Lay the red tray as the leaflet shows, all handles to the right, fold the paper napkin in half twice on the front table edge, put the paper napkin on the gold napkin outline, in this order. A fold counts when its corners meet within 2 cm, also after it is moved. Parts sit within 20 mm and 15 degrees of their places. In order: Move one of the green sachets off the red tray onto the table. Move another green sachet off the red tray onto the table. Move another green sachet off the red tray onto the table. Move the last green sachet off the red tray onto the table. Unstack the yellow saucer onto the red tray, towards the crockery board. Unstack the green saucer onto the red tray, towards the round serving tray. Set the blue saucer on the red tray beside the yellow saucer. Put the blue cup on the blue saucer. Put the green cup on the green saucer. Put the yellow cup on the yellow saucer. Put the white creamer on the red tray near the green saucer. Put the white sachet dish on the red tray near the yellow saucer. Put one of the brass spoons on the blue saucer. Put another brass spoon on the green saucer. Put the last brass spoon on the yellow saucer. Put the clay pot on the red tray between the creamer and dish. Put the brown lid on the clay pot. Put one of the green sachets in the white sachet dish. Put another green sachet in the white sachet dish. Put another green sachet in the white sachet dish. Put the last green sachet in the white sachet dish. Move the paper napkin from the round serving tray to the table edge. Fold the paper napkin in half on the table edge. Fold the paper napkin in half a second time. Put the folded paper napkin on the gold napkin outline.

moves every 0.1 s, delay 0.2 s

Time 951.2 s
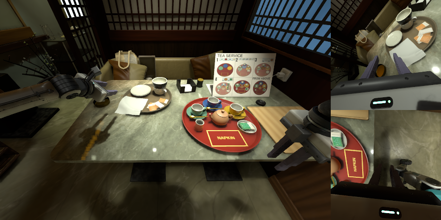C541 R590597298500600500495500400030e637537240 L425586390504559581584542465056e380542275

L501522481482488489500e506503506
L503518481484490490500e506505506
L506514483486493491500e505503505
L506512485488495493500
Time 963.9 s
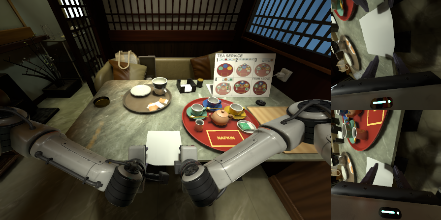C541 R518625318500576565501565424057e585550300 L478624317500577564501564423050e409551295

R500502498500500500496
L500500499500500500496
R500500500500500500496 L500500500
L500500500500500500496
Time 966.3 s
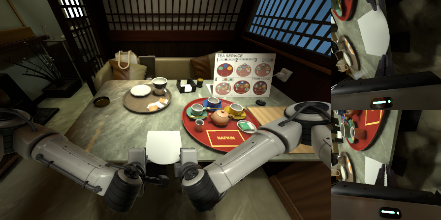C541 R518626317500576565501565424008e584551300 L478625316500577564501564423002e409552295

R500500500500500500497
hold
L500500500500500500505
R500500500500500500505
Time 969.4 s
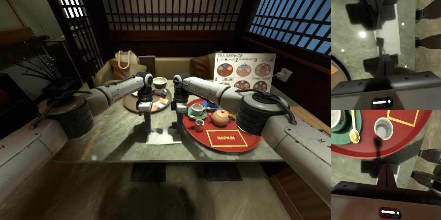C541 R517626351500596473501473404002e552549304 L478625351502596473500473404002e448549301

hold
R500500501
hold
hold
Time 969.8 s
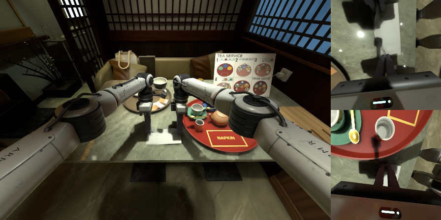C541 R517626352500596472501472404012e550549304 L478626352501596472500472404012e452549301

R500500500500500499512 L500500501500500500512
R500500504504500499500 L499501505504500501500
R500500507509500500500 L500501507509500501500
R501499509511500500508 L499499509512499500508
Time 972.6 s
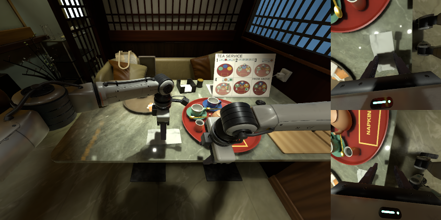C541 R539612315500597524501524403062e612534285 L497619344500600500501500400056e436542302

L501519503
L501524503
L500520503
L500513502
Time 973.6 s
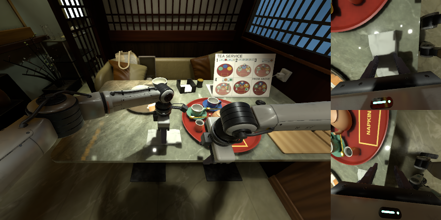C541 R539612315500597524501524403062e612534285 L498629346500600500501500400056e439547302

L501501487500535500500
L500501487500535500500
L499502487499535500500e493498500
L500502487499535500500e494496500
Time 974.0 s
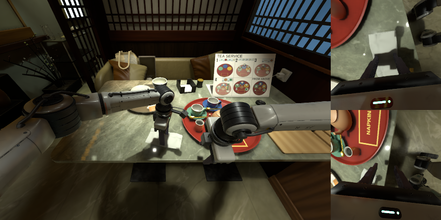C541 R539612315500597524501524403062e612534285 L498629342500600500461500408056e435548302

L500501487500535500500
L500501487500534500500
L500501487500534500500
L500501487499535500500
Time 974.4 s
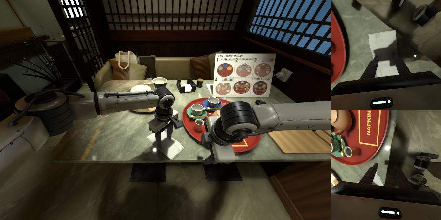C541 R539612315500597524501524403062e612534285 L498628337500600500420500440056e433546302

L500501488499535500500e497499500
L500500489499531500504e497496500
L499490492498515499500
L498479497495497499500
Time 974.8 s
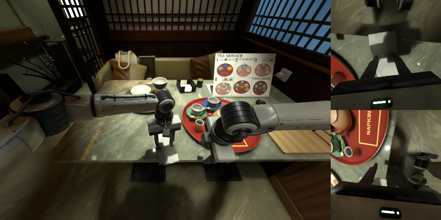C541 R539612315500597524501524403062e612534285 L498628331500600500401500488056e431545302

L496479500489481498500
R498501500 L493486501483471497500
R489503499504500500500 L491492502481468494500
R478505496509500500500 L491495504482467492500e485510497
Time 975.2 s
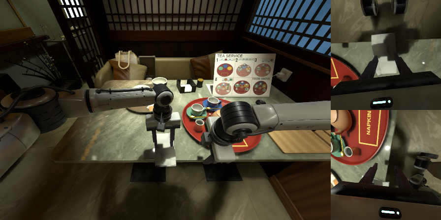C541 R539612315500597524501524403062e611534286 L497621330504599488403501477060e429545302

R467507493513500500500 L491497505484467490500e478512495
R459509493515500500500 L492498507486468488500e470514491
R455509492516500500500 L492499508487468486500
R456508492516500501500 L493498510488468485500
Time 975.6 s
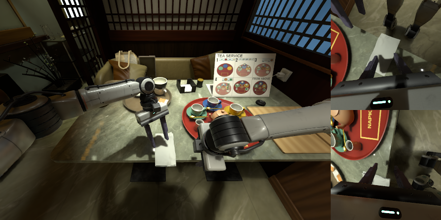C541 R527614313500592539501539408062e597537296 L493619332528591470426501433060e419550299

R462507492514500501500 L494499511491468484500
R470506493512500501500e451513511 L494501511493468483500
R478504495508500500500e461506506 L496504510495469483500e459520469
R485502497505500500500e472500503 L498507509498473484500e467518470
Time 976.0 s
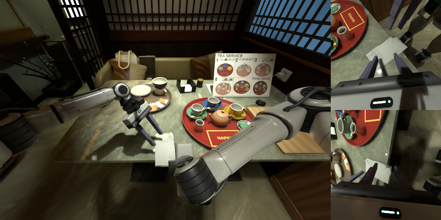C541 R510618309500581558501558419062e572545304 L490618336562576479467500405060e402559289

R492501499503500500500e483494502 L499505505499483490500
Re492493501 L500502502500493496500
R500501500
hold
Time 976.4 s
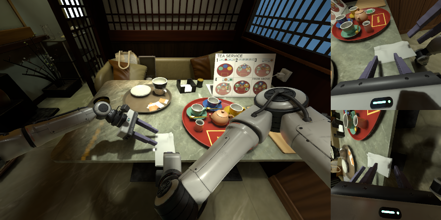C541 R504619308500576564501564424062e563544305 L489620340579562500500499400060e392564280

hold
R502511506500500500509 L501507501
R503522512 L502514501
R504526516 L502515500
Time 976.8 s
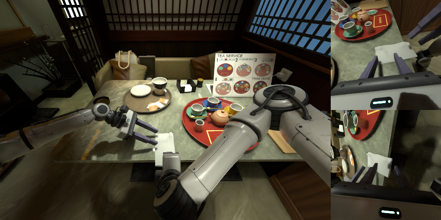C541 R504620309500577564501564423062e564544305 L489621340579562501501500400060e392565281

R503524518 L502511500
R502520519
R501515517 L500502500
R500503510
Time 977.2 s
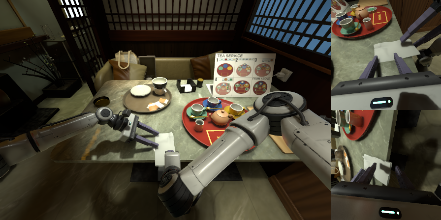C541 R505631317500577564501564423071e566548304 L490626340579561500501500400060e394567280

R499492503
R500488499
R500489498500500500496
R500490499
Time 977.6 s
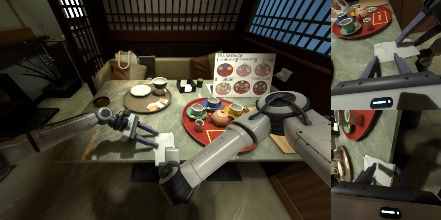C541 R505630319500577564501564423071e568547304 L490626340579561501501500400060e394567281

R500491500
R500493498500500500496
R500494497
R500497497500500500496
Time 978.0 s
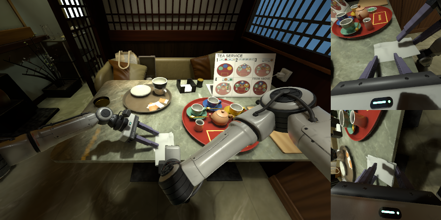C541 R505626319500577564501564423063e568544304 L490626340579561501501500400060e394567280

R500501496
R499503496500500500496
R499504496
R500503498500500500496
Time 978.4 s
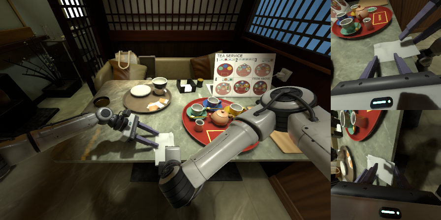C541 R505625317500577564501564423055e568545304 L490626340579561501501500400060e394567280

hold
R501500500500500500496
hold
R500500500500500500496
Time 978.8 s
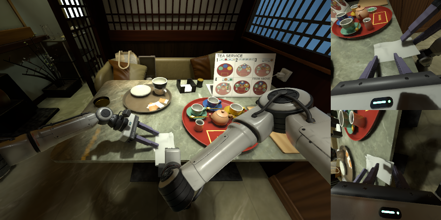C541 R505626316500577564501564423047e567545304 L490626340579561501501500400060e394567280

Re498495501
R500500500500500500496
R500500500
R500500500500500500496
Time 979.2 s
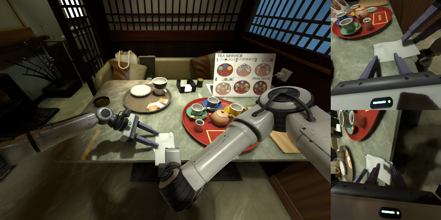C541 R505626316500577564501564423039e567544305 L490626340579561501501500400060e394567281

hold
R500500500500500500496
hold
R500500500500500500496
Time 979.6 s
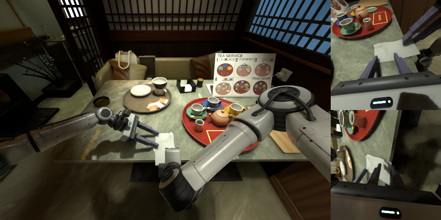C541 R505626316500577564501564423031e567544305 L490626340579561501501500400060e394567281

hold
R500500501500500500496
hold
R500500500500500500496
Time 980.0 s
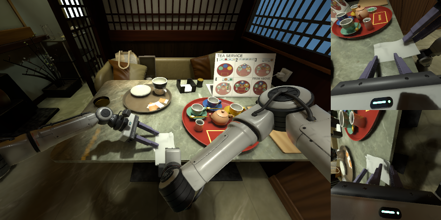C541 R505626316500577564501564423023e567544305 L490626340579561501501500400060e394567280

hold
R500501500500500500496
hold
R500500500500500500496
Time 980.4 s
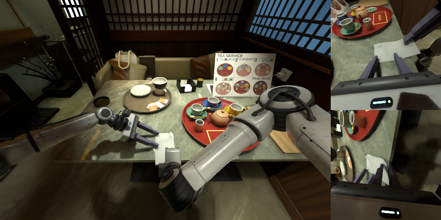C541 R505626316500576564501564424015e567544305 L490626340579561501501500400060e394567280

hold
R500500500500500500497
hold
R500500500500500500497
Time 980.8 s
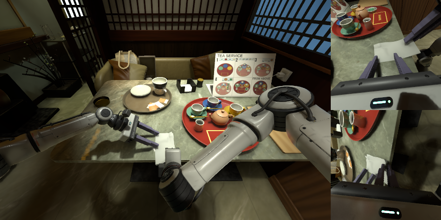C541 R505626316500576564501564424005e567544305 L490626340579561501501500400060e394567280

hold
hold
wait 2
R500498501498500500505
R500496502496500500500
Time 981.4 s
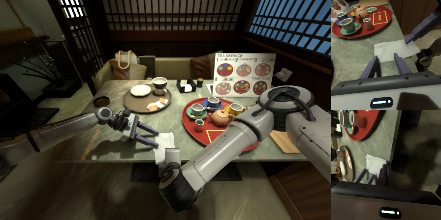C541 R505626316500576565501565424002e567544305 L490626340579561501501500400060e394567280

R500491504493500500500
R499486507491500500500
R499483511488500500500
R499482516485500500500 L499501500499501500500
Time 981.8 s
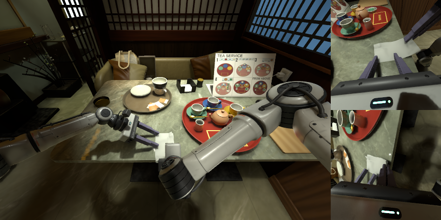C541 R505622318500582557501557418002e571539304 L490626340579561501501500400060e394567280

R499484521483500500500 L497500500494507500500
R499487524481500500500 L496499501490513500500
R499492524481500500500 L495498502488515501500
R498496524482500500500 L495498501488515501500
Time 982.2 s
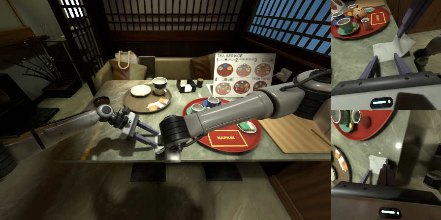C541 R505615327500594534501534406002e578533303 L489625340579560488491492401060e400568285

R498500520485500500500 L496498501490513501500
R499503516488500500500 L497499501492509501500
R499505513490499500500 L498500501494507501500
R499505513491499500500 L498501501495506501500
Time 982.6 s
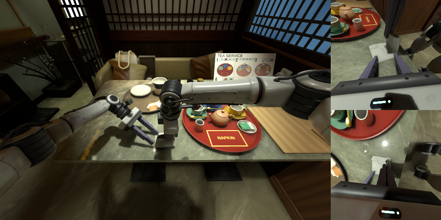C541 R504614336500599510500510401002e574535304 L487624341574557465473478406060e419566295

R499507514490500500500 L498499499496505501500e550489509
R500512516487501500500 L496497499
R499514516487500500500 L493496501
R499511511491500500500 L490495501501499500500
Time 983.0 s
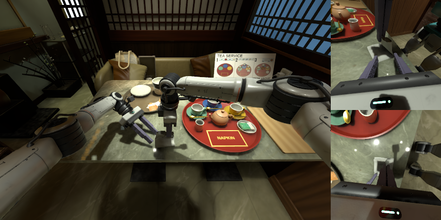C541 R504618342500600492501492400002e565540305 L486623341571555457466473410060e436562299

R501508507495500499500 L490494500502497500500
R500507505496500499500 L489494498502497500500e457504489
R500508504496500500500 L489495498502497500500e467504489
R501507505496500500500 L486493500504494500500e459500486
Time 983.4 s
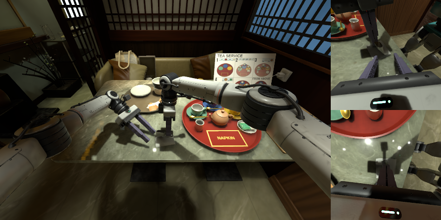C541 R503622345501598481501481402002e555545305 L482621341573556460469475408060e421563296

R500507504496500500500 L481489499507491500500e445496478
R499507502496500500500 L478487498508493501503
R500505501497500499500 L481492497507507508500
R501503501498500500510 L485497499507522516500
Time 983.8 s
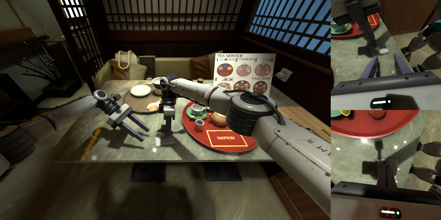C541 R504625347500597474501474403002e545548303 L474616340575560473479484404060e401561288

R501501501499500500500 L486499501509528519500
R500500502502500500522 L485499502511528518500
R499499506508500499500 L485499503512527516500
R501499512514500500520 L487499504513526514500e515481508
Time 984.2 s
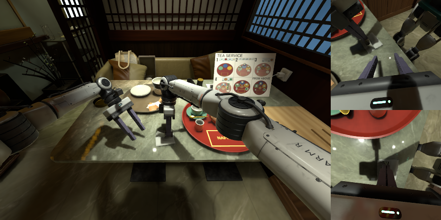C541 R503626347500596473501473404012e543549302 L467616341545580461449488415063e412552296

R501499513516500501500 L487498505515526512500e504481504
R500498513514500501500 L487498507517527510500e496482501
R499497510510500500500 L487498508518528508500
R499495508506500500500 L488497509519528506500
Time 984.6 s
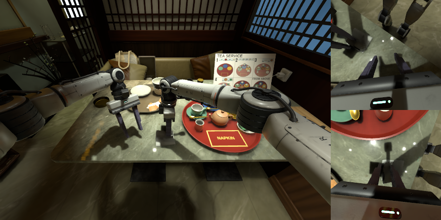C541 R504626353500600495501495400032e556545305 L461615343514594470421492439063e415544298

R500490504 L490496509520528503500
R501485500501500500530 L492497509519527501500
R509481489502500500500 L495498506511517500500
R520480477504500500500 L499499501503506500500
